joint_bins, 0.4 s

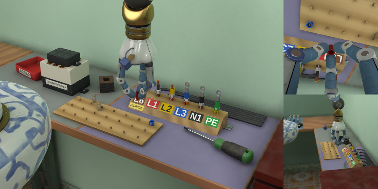R joints 7 41 5 110 -7 29 -78, 494 -24 795, 0 0 -100, 16 99 0, 10, tips 0 -12 147, 12 7 147, -12 7 146. Torso joints 520. Base. Camera -151 -544 1243, 69 54 -48, 62 -78 1

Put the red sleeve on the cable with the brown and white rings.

119 143 118 73 143 168 164 13 128 128 128 128 128 128 128 128 128 128 128 128 128
